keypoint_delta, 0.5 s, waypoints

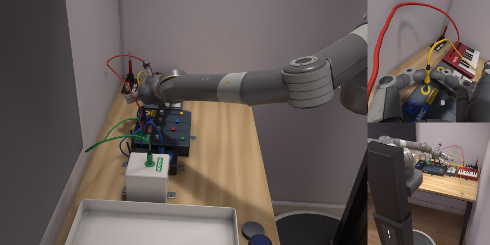R -121 650 1210, -42 50 76, 84 -11 53, 5, tips 0 -17 156, 30 126 156, 0 11 159, -30 120 161. Base. Camera 1564, 2 54 84, 100 -4 0

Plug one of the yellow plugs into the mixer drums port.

R499510504503501502495502497t500520487i500500500m500468476r500500500 B500500500
